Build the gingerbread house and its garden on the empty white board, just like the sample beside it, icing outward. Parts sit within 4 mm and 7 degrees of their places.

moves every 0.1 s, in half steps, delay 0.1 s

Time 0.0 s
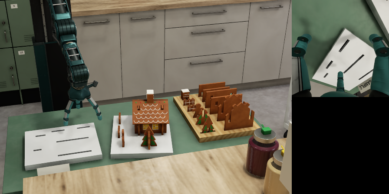C529 R421744650500600500530500405148t500416653i573542653m427542653e404661690

hold
R496498492497506500500t500506500i495497500m505497500
R491494482494516501500t500512500i490494500m510494500
R482486465490532500500t500511500i490494500m510494500
R472478449483548499500t500509500i491495500m509495500
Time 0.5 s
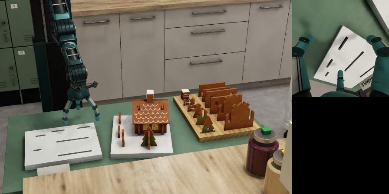C529 R419743647500600496519496402131t500426653i564537653m436537653e402661690

R462468438478560498500t500506500i491495500m509495500
R455460435478568495500t500505500i491495500m509495500
R451450434476572491500t500505500i491495500m509495500
R448444437476574488500t500507500i491495500m509495500
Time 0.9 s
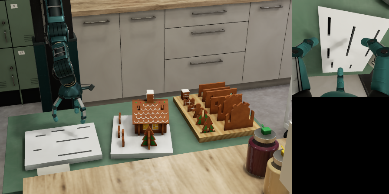C529 R410735633497598481473481406111t500433653i554531653m446531653e394666691

R447442444477574484500t500508500i491495500m509495500
R446438446477572481500t500508500i490494500m510494500
R444434452476570478500t500508500i490494500m510494500
R443430459476568475500t500508500i490494500m510494500
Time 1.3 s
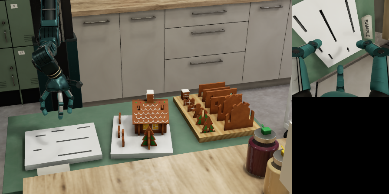C529 R399722621497594467428475436087t500443653i543525653m457525653e384671694

R444428465476568470500t500508500i490494500m510494500
R443426469475566467500t500508500i489494500m511494500
R442422473475564464500t500511500i489494500m511494500
R442420479473560460500t500512500i489493500m511493500
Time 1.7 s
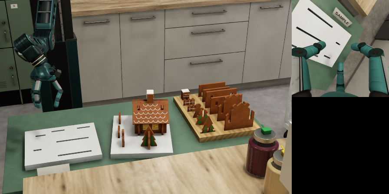C529 R388706614498588453403487480062t500453653i531518653m469518653e376677700

R445422486474556459500t500512500i489493500m511493500
R448428491477550458500t500513499i495497499m505497499
R458440494481540466500t500513499i494497499m506497499
R471456497485528475500t500513500
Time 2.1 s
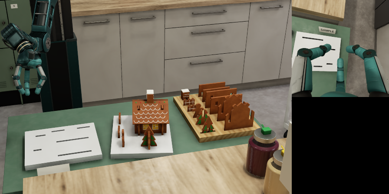C529 R377691612503579439402515515037t500469652i521512652m479512652e369681706

R483474499491516485500t500503499i494496498m506496498
Rt500512494i480489490m520489490
Rt500503500i500500501m500500501
R500502500500500500500t500509498i493496497m507496497
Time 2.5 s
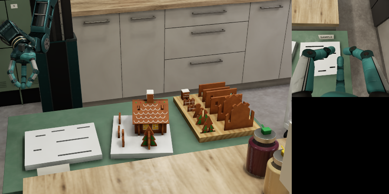C529 R375687611504576436405522521013t500479649i510506648m490506648e368682707

Rt500493503i510506505m490506505
R500500500t500497501i505503502m495503502 B500500502
Rt500497502i507504503m493504503 B502500507
B503500514
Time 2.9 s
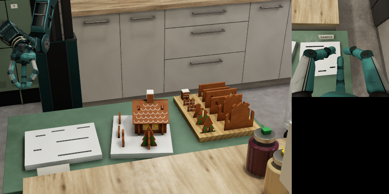C529 R376687611504576436405523521024t500478652i517510652m484510652e369682707

B505500522
R504502498 B506500529
B508500536
B510500543
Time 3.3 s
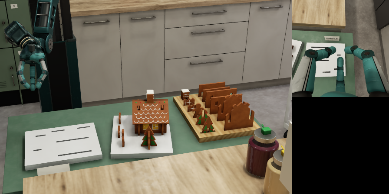C529 R390688610509576436404523513025t500479652i518510652m482510652e375682704

B511500549
B512501555
R503500500 B513501560
B515501566
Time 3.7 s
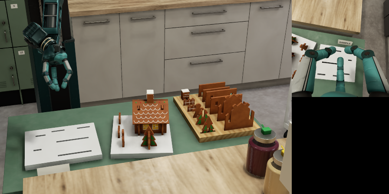C529 R417688610519576438403523498026t500479652i518510652m482510652e388682701

R503500500 B516501570
B517501575
B518501578
B519501582
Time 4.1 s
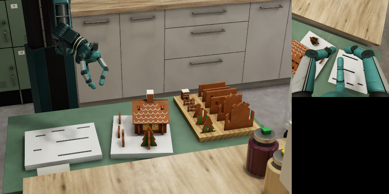C529 R453688616531576444405523478026t500479652i518510652m482510652e406682699

B519502585
B519502588
B520502589
B520502588
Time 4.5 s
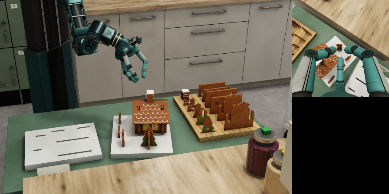C529 R489688630542577452412522458026t500479652i518510652m482510652e422682701

R500500502 B520502589
B520502589
B520502589
B520502587
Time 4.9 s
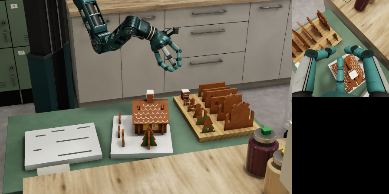C529 R530688661554577466427522435026t500479652i518510652m482510652e448682711

B519502584
B519502581
B518502578
B517502575
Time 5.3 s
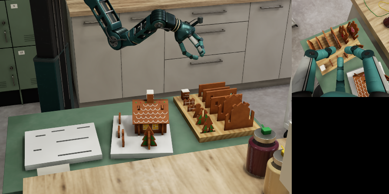C529 R556688694561577479445522420026t500479652i518510652m482510652e464682723

B516501571
B514501565
R498498499 B513501561
B512501557
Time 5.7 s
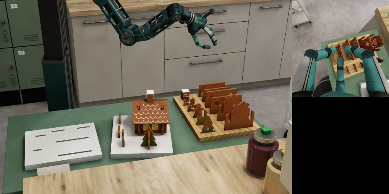C529 R569688721564577490459522411026t500479652i518510652m482510652e473682733

B512501550
B510501544
R501500498 B508501537
B506501531
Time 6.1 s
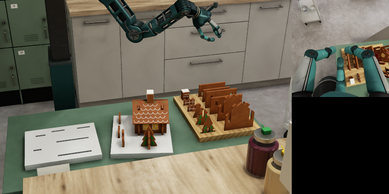C529 R577688747564577500473522406026t500479652i518510652m482510652e481682745

B505501523
R497498498 B504501516
R498500496 B502501509
B501501502
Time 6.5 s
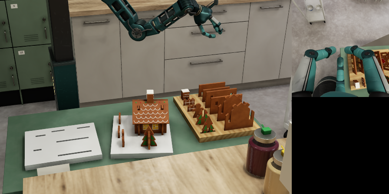C529 R579688755564576503478522405026t500479652i518510652m482510652e483682749

B501501494
B503501487
B504501478
B506501471
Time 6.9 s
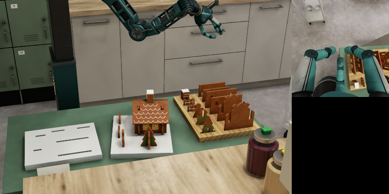C529 R579688750565576501475522406026t500479652i518510652m482510652e484682747

R501500498 B508500463
B510500457
B511500449
R501500498 B513500444
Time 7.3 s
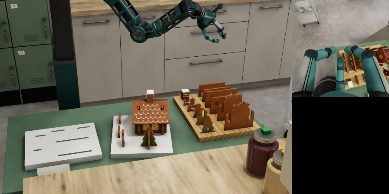C529 R581688733564576494465522409026t500479652i518510652m482510652e486682740

B514500437
B515500431
R501500498 B516499424
B517499420
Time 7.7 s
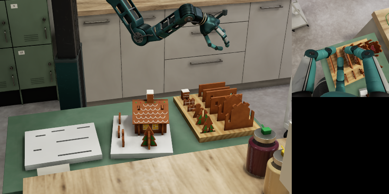C529 R581688704562576483449522417026t500479652i518510652m482510652e488682729

B518499416
B519499413
B520499409
B521499406
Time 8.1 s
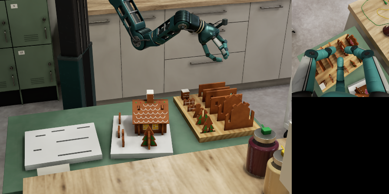C529 R574687674557576471434523428026t500479652i518510652m482510652e488682718

B521498405
R498500498 B521498403
R498500498 B521498402
B521498404
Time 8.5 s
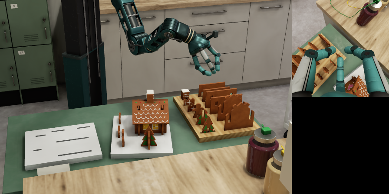C529 R553688633547577456416522450026t500479652i518510652m482510652e483682698

B521498406
B520498407
B520498409
B519498412
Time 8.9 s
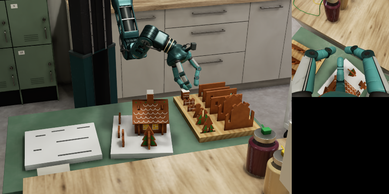C529 R526688603534577445406522473026t500479652i518510652m482510652e474682684

B519498417
B518498421
R501500502 B517498426
B515498431
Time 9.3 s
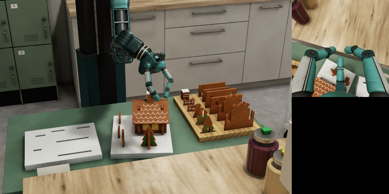C529 R500688585523577440403523492026t500479652i518510652m482510652e467682676

B514499437
B513499444
B512499450
B510499456
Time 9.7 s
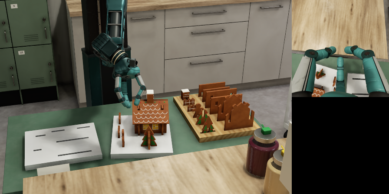C529 R473688574511576437403523510026t500479652i518510652m482510652e456682668

R503500500 B509499463
B507499471
B505499478
B503499486
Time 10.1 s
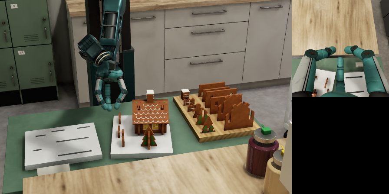C529 R460688570506577436404523519026t500479652i518510652m482510652e451682665

R503498503 B502499493
hold
R502500501
hold
